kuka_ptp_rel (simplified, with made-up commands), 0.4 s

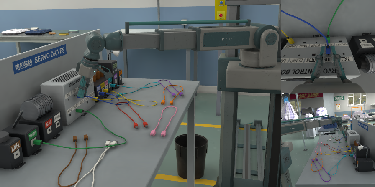R joints 58 92 135 137 -10 -76 33, 437 -696 119, 0 -33 -94, 100 0 0, 14. Torso joints 634. Base. Camera 1686 -49 537, -91 -29 -30, -29 96 -4

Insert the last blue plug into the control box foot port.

PTP_REL {A1 0.44, A2 -0.09, A3 4.7, A4 4.7, A5 0.14, A6 0.13, A7 -0.43}
GRIP(0.0)
